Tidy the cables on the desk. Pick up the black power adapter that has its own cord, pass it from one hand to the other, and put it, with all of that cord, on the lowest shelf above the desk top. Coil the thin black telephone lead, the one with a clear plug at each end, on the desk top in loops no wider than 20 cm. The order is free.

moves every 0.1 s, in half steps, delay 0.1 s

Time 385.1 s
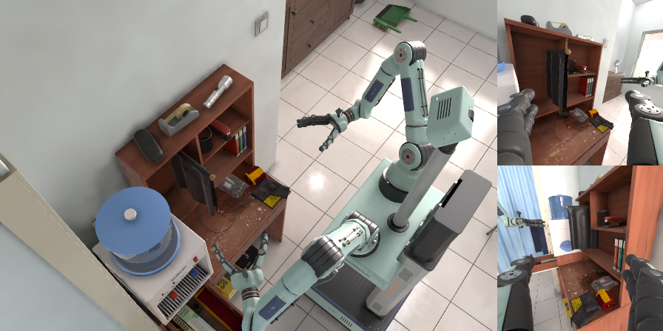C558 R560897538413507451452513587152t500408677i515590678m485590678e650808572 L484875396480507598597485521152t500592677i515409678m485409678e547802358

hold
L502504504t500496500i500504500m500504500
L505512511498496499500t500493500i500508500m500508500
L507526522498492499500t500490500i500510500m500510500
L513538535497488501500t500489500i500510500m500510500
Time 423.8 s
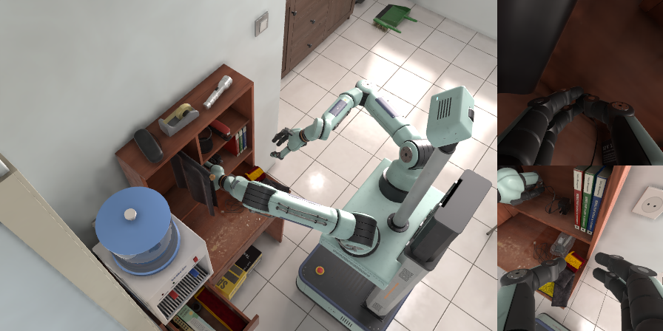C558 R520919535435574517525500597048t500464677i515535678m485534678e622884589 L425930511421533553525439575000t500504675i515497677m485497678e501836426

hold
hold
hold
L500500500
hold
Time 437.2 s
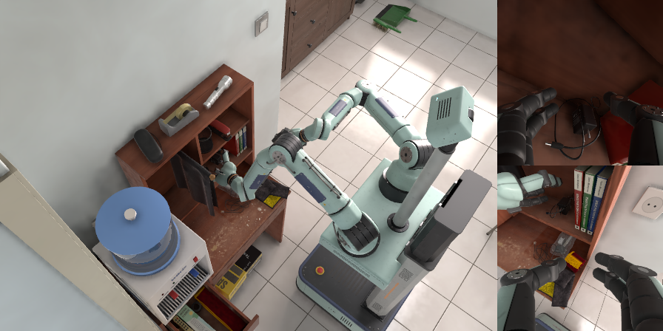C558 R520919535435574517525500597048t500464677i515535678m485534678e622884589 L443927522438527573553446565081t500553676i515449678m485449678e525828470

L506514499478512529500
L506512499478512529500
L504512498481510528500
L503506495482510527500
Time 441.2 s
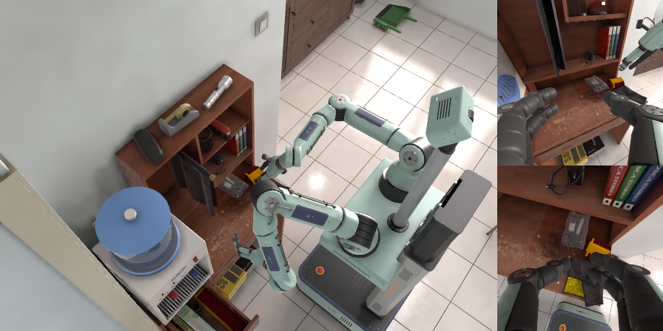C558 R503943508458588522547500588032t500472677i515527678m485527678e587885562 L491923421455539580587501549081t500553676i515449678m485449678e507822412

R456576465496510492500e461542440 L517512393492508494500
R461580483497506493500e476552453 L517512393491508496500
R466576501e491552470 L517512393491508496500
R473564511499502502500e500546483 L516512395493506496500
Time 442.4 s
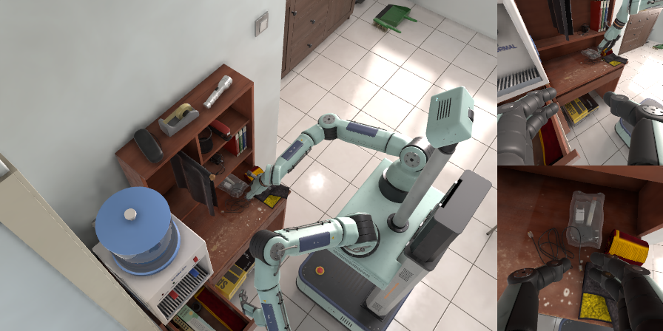C558 R491967505464591522553500585032t500472677i515527678m485527678e581897550 L500929368468552579593500538081t500553676i515449678m485449678e509831376

hold
hold
hold
R498508503t500504500i500496500m500497500
R494518506t500505500i500495500m500495500
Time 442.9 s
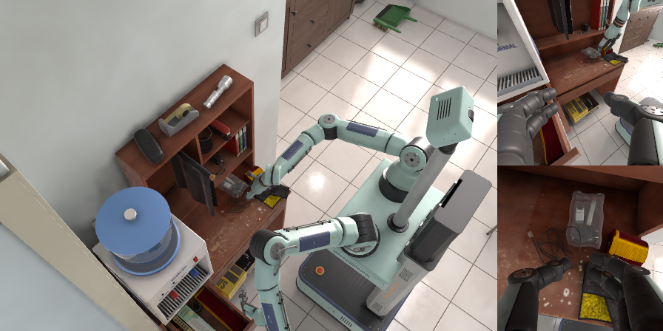C558 R491967505464591522553500585032t500472677i515527678m485527678e581897550 L500929368468553578593500538081t500553676i515449678m485449678e509830376

R487534508t500505500i500495500e497504493
R482544509498498499500t500505500i500495500m500495500e494496491
R481548511t500505500i500495500m500495500
R482546512t500505500i500495500m500495500e493508486
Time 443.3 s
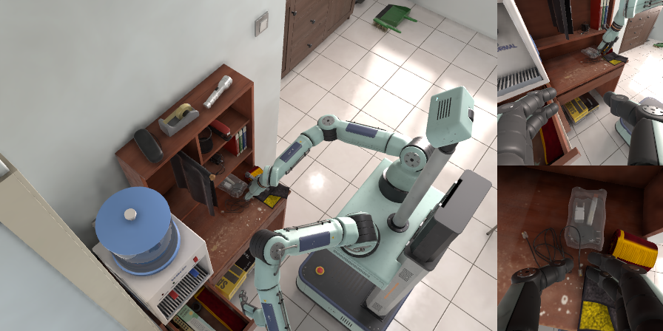C558 R488975507465591522552500585020t500478677i515521678m485521678e580898547 L500929368468553578593500538081t500553676i515449678m485449678e509830376

R487538508t500505500i500495500m500495500e493502488
R490526508t500505500i500495500m500495500e493494493
R494516506t500505500i500495500m500495500
Rt500505500i500494500m500496501
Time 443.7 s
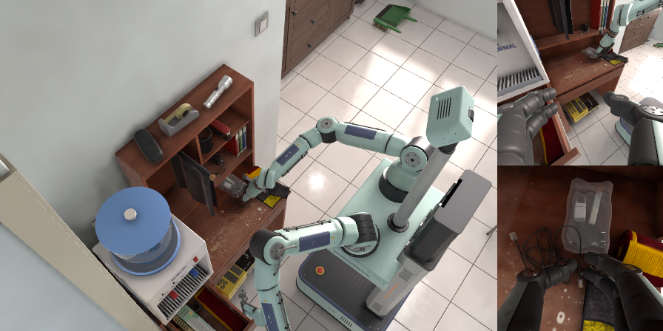C558 R485982509465591522552500585008t500484677i515515678m485515677e579898546 L500929368468553578593500538081t500553676i515449678m485449678e509831376

Rt500505500i500494500m500497501
Rt500505500i500494500m500497501
Rt500505500i500494500m500496501
Rt500506500i500494500
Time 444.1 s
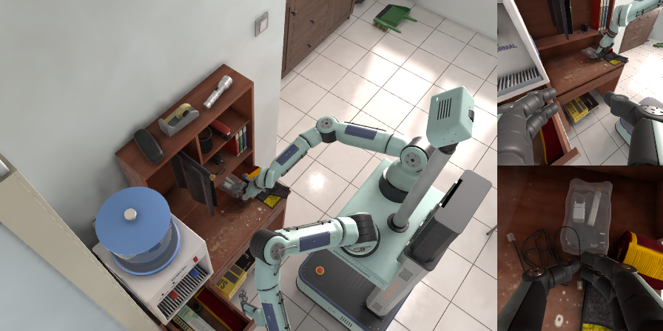C558 R485982509465591522552500585000t500490677i515509679m485512678e579898546 L500929368468553578593500538081t500553676i515449678m485449678e509831376

R499508497i500494499m500495500
Rm500495500 L499500502
Rm500494500
hold
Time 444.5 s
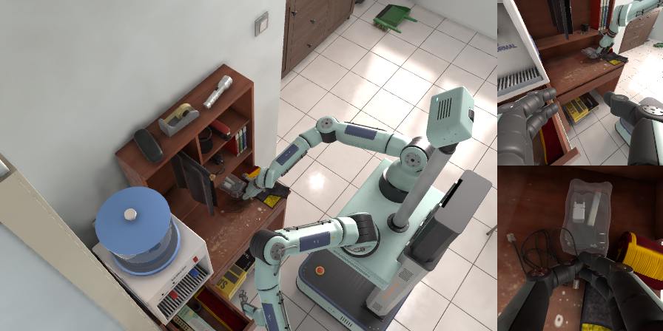C558 R485982509465591522552500585000t500492678i515506679m485510678e579898546 L500929368468553578593500538081t500553676i515449678m485449678e509830376

Rm500494500
Rt500506498m500497499
Rt500515493i500488495m500490496
Rt500523488i500482491m500484492
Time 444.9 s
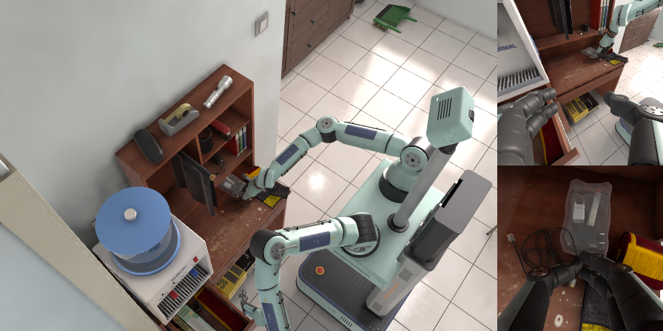C558 R485982509465591522552500585000t500493678i515506679m485508679e579898546 L500929368468553578593500538081t500553676i515449678m485449678e509830376

Rt500525485i500479489m500480490
hold
Rm500483492
L500500500
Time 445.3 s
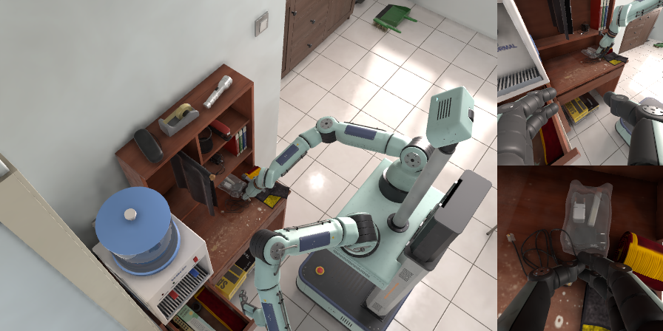C558 R485982509464591522552500585000t500498676i515504678m485505677e579898546 L500929368468553578593500538081t500553676i515449678m485449678e509830376

R501506496500500500500 Le496506502
hold
hold
hold
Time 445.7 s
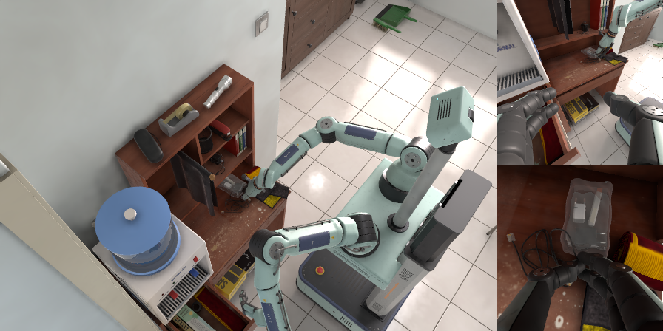C558 R485982509465591522552500585000t500498676i515504678m485505677e579898545 L500929368468553578593500538081t500553676i515449678m485449678e508831377

hold
hold
hold
hold
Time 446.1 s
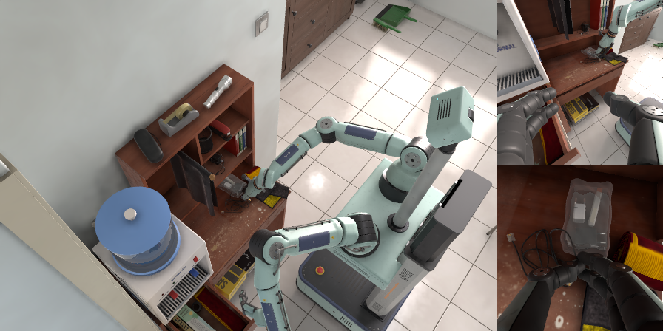C558 R485982509464591522552500585000t500498676i515504678m485505677e579898545 L500929368468553578593500538081t500553676i515449678m485449678e508831377

hold
hold
hold
R502494494500494500500
R503480488502488501500
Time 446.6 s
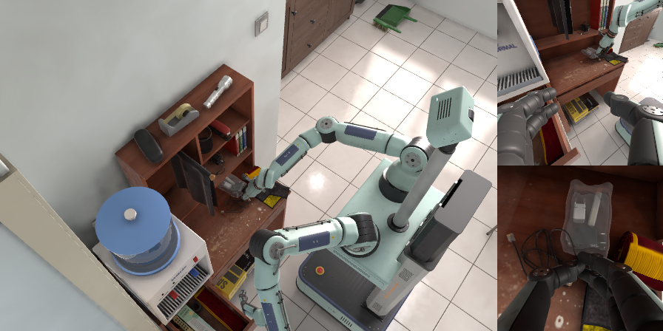C558 R485982508464591521551500586000t500498676i515504678m485505677e579898546 L500929368468553578593500538081t500553676i515449678m485449678e508831377

R505452479507478500500t500519489i500482491m500485493
R505428472512470501500t500514493i500487494m500490496e496458509
R506416466513466499500t500510495i500490495m500493497e498452511
R506416466513464499500e496452507
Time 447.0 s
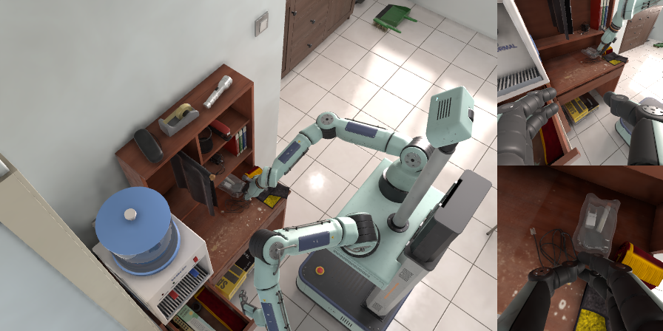C558 R486969503460589520532493594000t500497676i515504678m485505677e578890548 L500929368468553578593500538081t500553676i515449678m485449678e508831377

R504416466513464499500t500513493i500488494m500491496e495450504
R506416466513464502500t500515492i500486493m500489495e498452506
R506414466512464503500t500517490i500484492m500487494e500448507
R505414467512464503500t500515492i500486493m500489495e503448509
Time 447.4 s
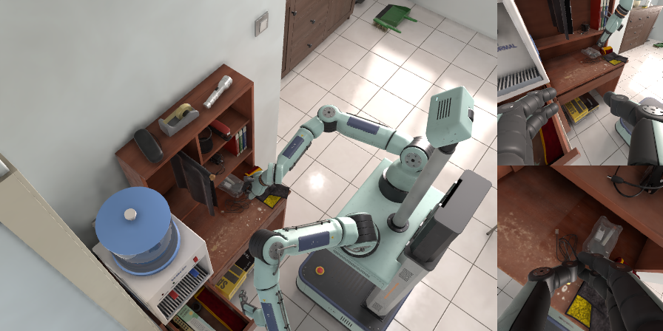C558 R487950495453587517506484599000t500497676i515504678m485505677e578879549 L500929368468553578593500538081t500553676i515449678m485449678e508831377

R504414469511464505500t500517490i500484492m500487494e503456507
R504412469511464505500t500515492i500486493m500489495e506458509
R506412470512464508500t500517490i500484492m500487494e508456510
R506412470510464510500t500519489i500482491m500485493e511454512
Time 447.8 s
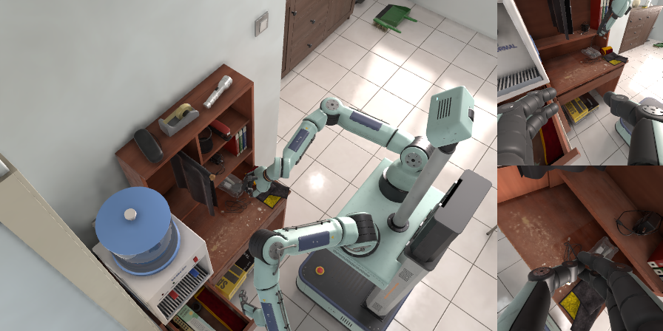C558 R488932488446583511481475595000t500497676i515504678m485505677e579869551 L500929368468553578593500538081t500553676i515449678m485449678e508831377

R505408472512466511500t500515492i500486493m500489495e510456510
R506408473514466512500e510464510
R506408473513466513500t500514493i500487494m500490496e512464511
R505406475513468513500t500511495i500490496m500492497e514464512
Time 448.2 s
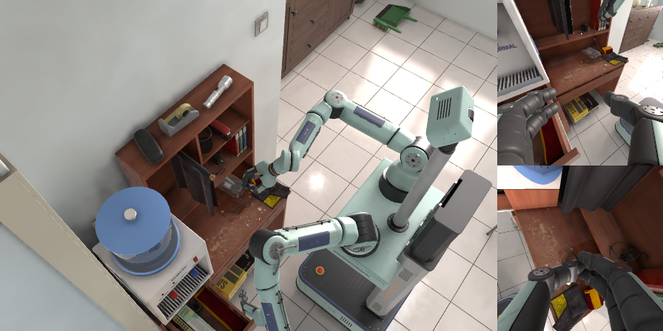C558 R489912482437577504461464584000t500497676i515504678m485505677e582860554 L500929368468553578593500538081t500553676i515449678m485449678e508831377

R504404476513468516500t500513493i500488494m500491496e513466509
R506404477513468516500t500512494i500488495e515468510
R505402482515470517500t500513493i500488494e517468511
R505402482517470518500t500515492i500486493m500489495e517468511
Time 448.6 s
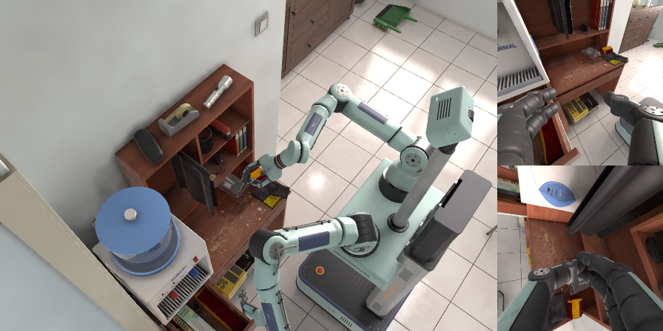C558 R490891477428569496448450569000t500497676i515504678m485505677e585853556 L500929368468553578593500538081t500553676i515449678m485449678e508831377

R505400482518472520500t500514492e516466508
R506400485519474518500t500515492e514466505
R505400486521474519500t500514493i500487494e513466502
R504398491521476522500t500509495i500491496m500493497e515466503
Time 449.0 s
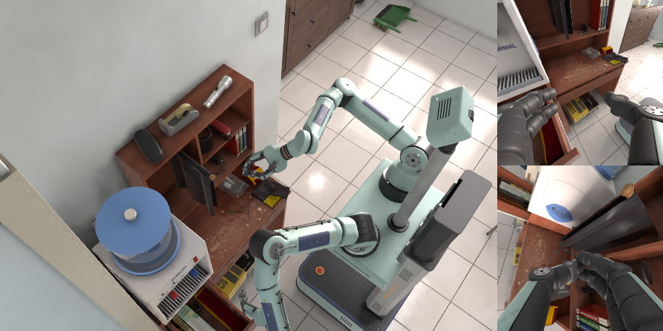C558 R490869474421560490444434550000t500497676i515504678m485505677e588845557 L500929368468553578593500538081t500553676i515449678m485449678e508831377

R504398491521478522500e515468503
R504396493523478520500e514470500
R503396495524478521500e514472500
R505396496525480524500t500511495i500490495e514472500
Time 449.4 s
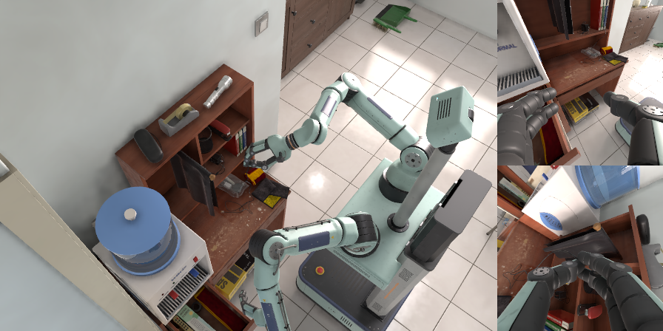C558 R491847472414549486449419528000t500497676i515504678m485505677e591838557 L500929368468553578593500538081t500553676i515449678m485449678e508831377

R504394498525482524500t500510496i500491496e513472499
R503394499525484524500e511474498
R504394501525484524500t500510495e512474496
R503394502526486525500e512474496
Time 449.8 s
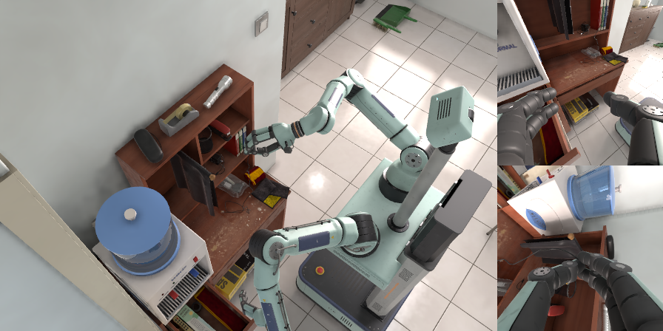C558 R492824471409537482461408505000t500497676i515504679m485505677e594832556 L500929368468553578593500538081t500553676i515449678m485449678e508831377

R505394503526488525500e511476495
R504392505525490527500e510476492
R504392505525490527500e508476491
R504392505528492526500t500511494i500489495m500492497e508474488
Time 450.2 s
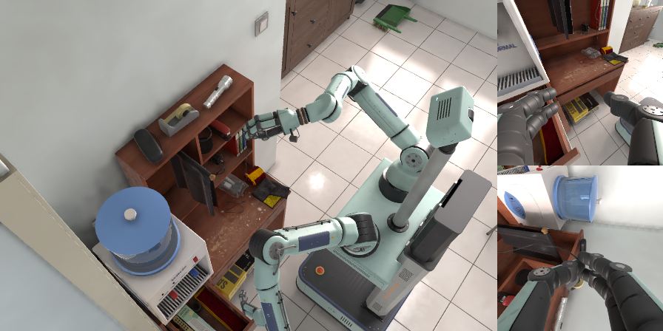C558 R492801472405524481479403484000t500497676i515504678m485505677e596827554 L500929368468553578593500538081t500553676i515449678m485449678e508831377

R504390505527494528500t500513493i500488494m500490496e507474486
R503390507527496528500t500515492i500486493m500489495e507476486
R503390507527498528500t500518490i500484492m500487494e507474483
R503390509527498528500t500520489i500482491m500485493e505474482
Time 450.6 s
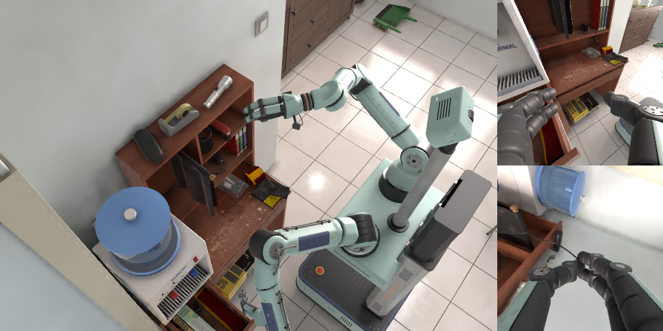C558 R493777473402509481499407464000t500497676i515504678m485505677e598820551 L500929368468553578593500538081t500553676i515449678m485449678e508831377

R503392509527500528500t500522487i500481490m500484492e505474479
R503396509525502527500e506474477
R503422507520502521500e502482482
R502450504513502513500e501490488
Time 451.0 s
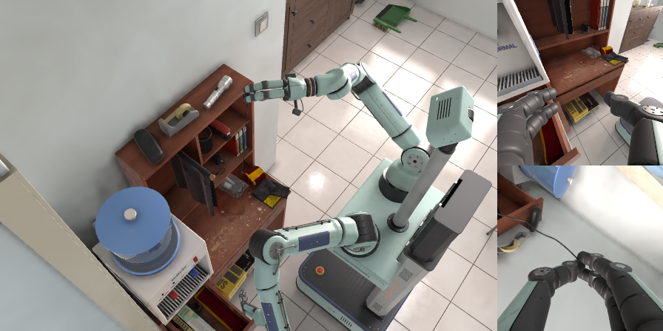C558 R493756475402495481514416448000t500498676i515504678m485505677e599815546 L500929368468553578593500538081t500553676i515449678m485449678e508831377

R501478503
R500494500t500519489i500482491m500485493
Rt500514492i500487493m500490495
Rt500509495i500490496m500493497
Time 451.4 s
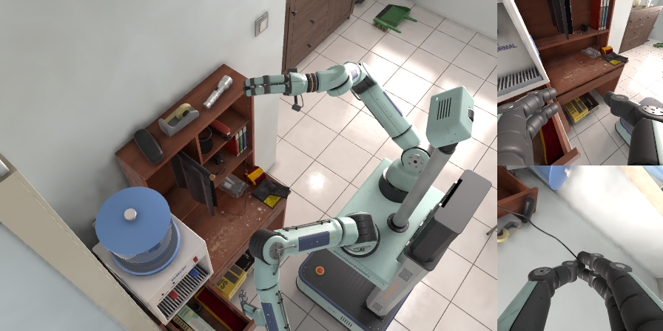C558 R493753475402493482516418446000t500497676i515504678m485505677e599814545 L500929368468553578593500538081t500553676i515449678m485449678e508831377

hold
hold
hold
hold
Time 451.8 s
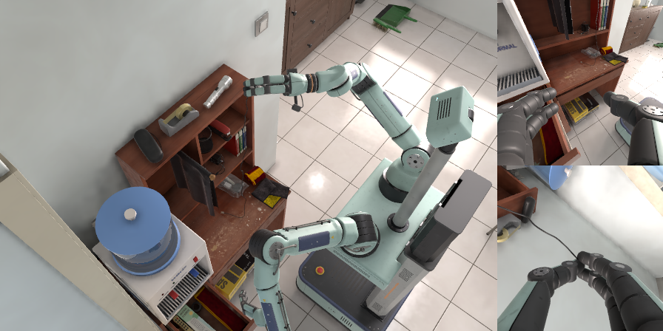C558 R493753475402493482516418446000t500497676i515504678m485505677e599814545 L500929368468553578593500538081t500553676i515449678m485449678e508831377

hold
hold
hold
hold
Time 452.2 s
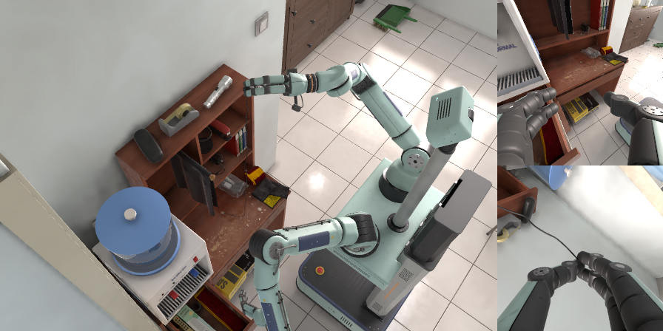C558 R493753475402493482516418446000t500497676i515504678m485505677e599815545 L500929368468553578593500538081t500553676i515449678m485449678e508831377

hold
hold
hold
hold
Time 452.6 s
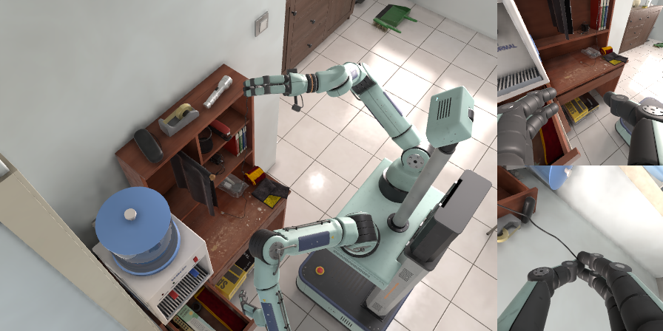C558 R493753475402493482516418446000t500497676i515504678m485505677e599815545 L500929368468553578593500538081t500553676i515449678m485449678e508831377

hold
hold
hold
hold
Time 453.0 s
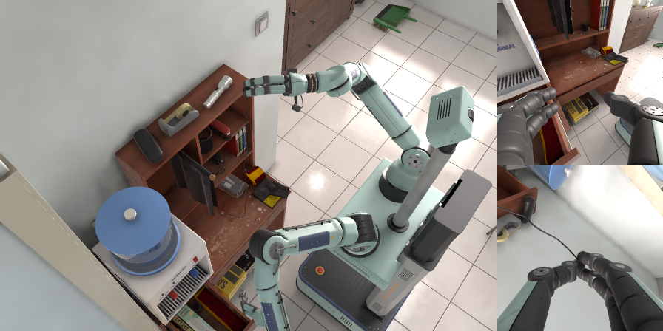C558 R493753475402493482516418446000t500497676i515504678m485505677e599815545 L500929368468553578593500538081t500553676i515449678m485449678e508831377

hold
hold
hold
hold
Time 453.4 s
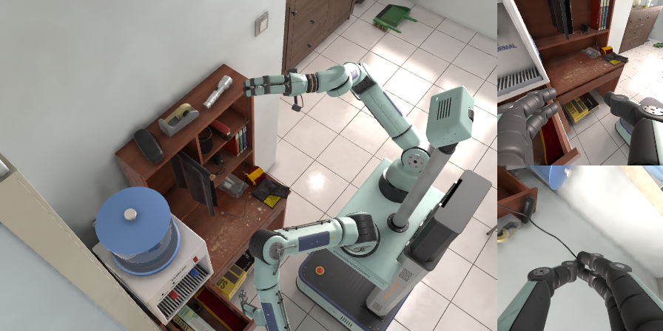C558 R493753475402493482516418446000t500497676i515504678m485505677e599815545 L500929368468553578593500538081t500553676i515449678m485449678e508831377

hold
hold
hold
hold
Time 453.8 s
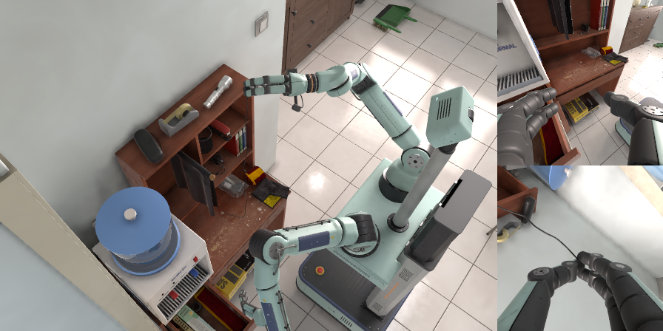C558 R493753475402493482516418446000t500497676i515504678m485505677e599815545 L500929368468553578593500538081t500553676i515449678m485449678e508831377

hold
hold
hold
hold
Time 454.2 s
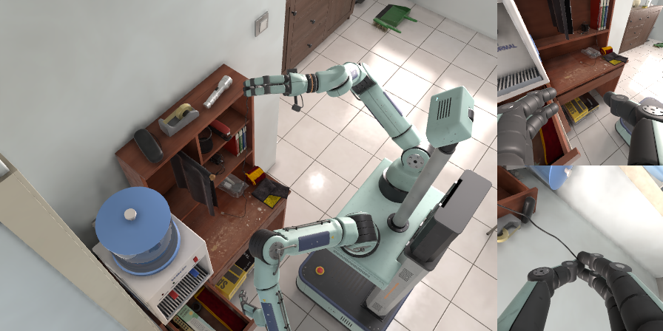C558 R493753475402493482516418446000t500497676i515504678m485505677e599815545 L500929368468553578593500538081t500553676i515449678m485449678e508831377

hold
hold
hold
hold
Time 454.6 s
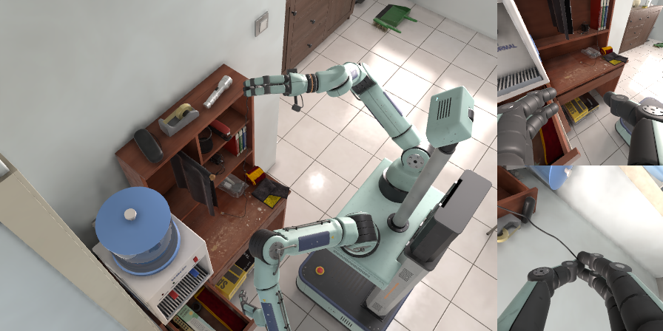C558 R493753475402493482516418446000t500497676i515504678m485505677e599815545 L500929368468553578593500538081t500553676i515449678m485449678e508831377

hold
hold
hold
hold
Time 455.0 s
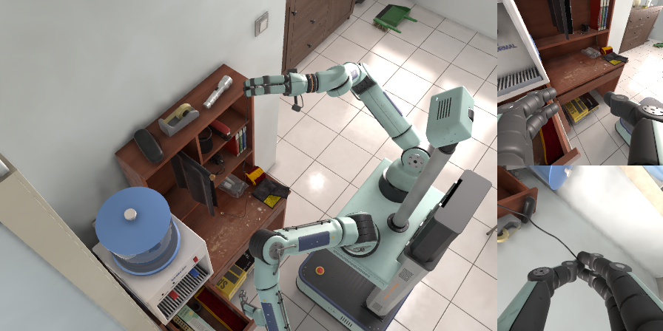C558 R493753475402493482516418446000t500497676i515504678m485505677e599815545 L500929368468553578593500538081t500553676i515449678m485449678e508831377

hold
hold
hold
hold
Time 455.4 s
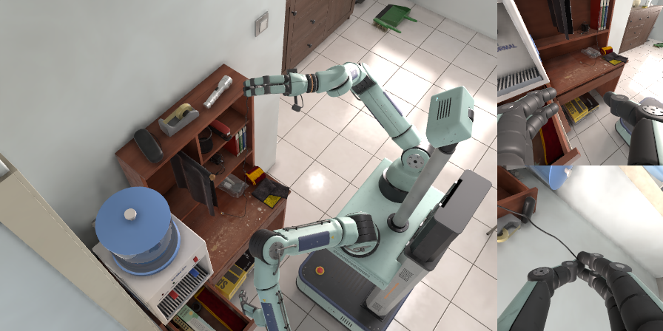C558 R493753475402493482516418446000t500497676i515504678m485505677e599815545 L500929368468553578593500538081t500553676i515449678m485449678e508831377

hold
Re512490503
Re529474507
Re542464506
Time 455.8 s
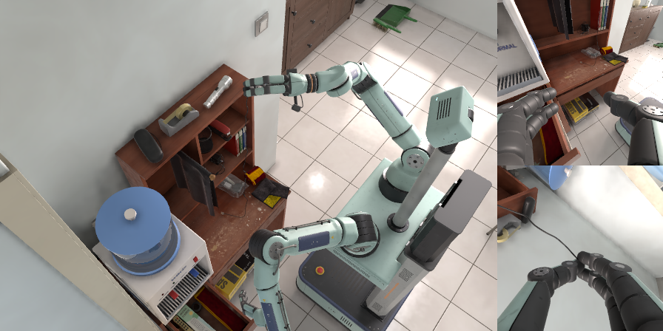C558 R493753475402493482516418446000t500497676i515504678m485505677e601812546 L500929368468553578593500538081t500553676i515449678m485449678e508831377

Re544462503
Re543464500
Re543464498
Re542464495
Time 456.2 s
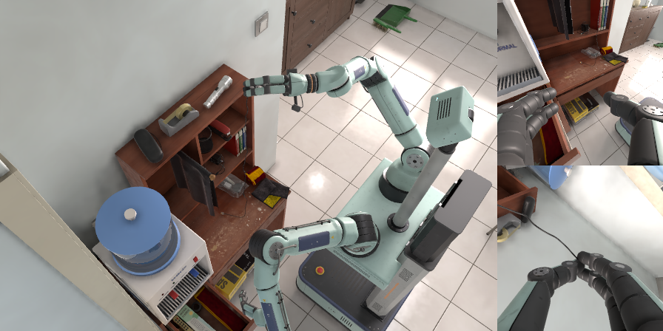C558 R493753475402493482516418446000t500497676i515504678m485505677e610804546 L500929368468553578593500538081t500553676i515449678m485449678e508831377

Re542464492
Re541466489
Re541468486
Re538468483
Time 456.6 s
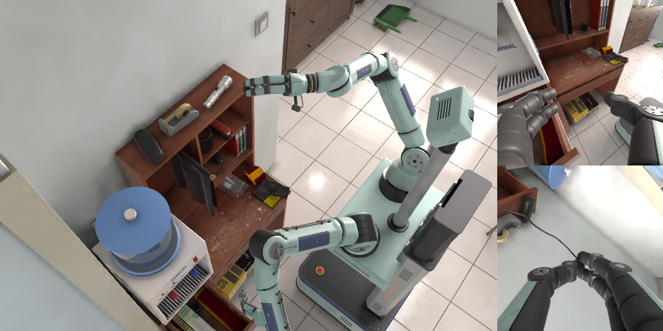C558 R493753475402493482516418446000t500497676i515504678m485505677e619797543 L500929368468553578593500538081t500553676i515449678m485449678e508831377

Re537470481
Re535472480
Re533472479
Re533474476
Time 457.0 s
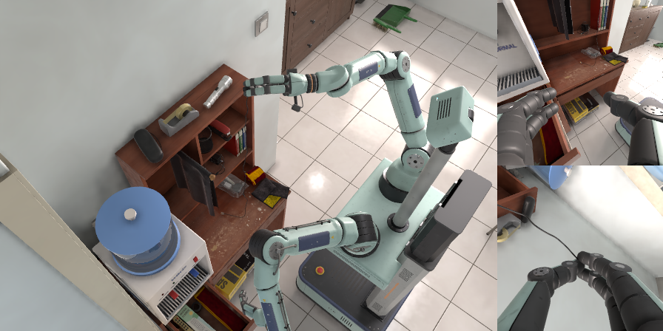C558 R493753475402493482516418446000t500497676i515504678m485505677e626791539 L500929368468553578593500538081t500553676i515449678m485449678e508831377

Re530476477
Re528478476
Re526480476
Re524482475
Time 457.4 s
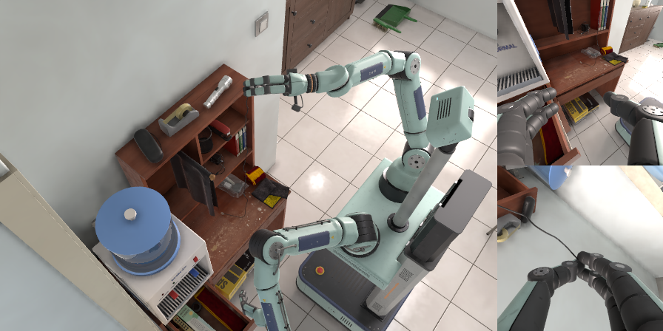C558 R493753475402493482516418446000t500497676i515504678m485505677e632786534 L500929368468553578593500538081t500553676i515449678m485449678e508831377

Re522484474
Re521484476
Re518486476
Re518486476
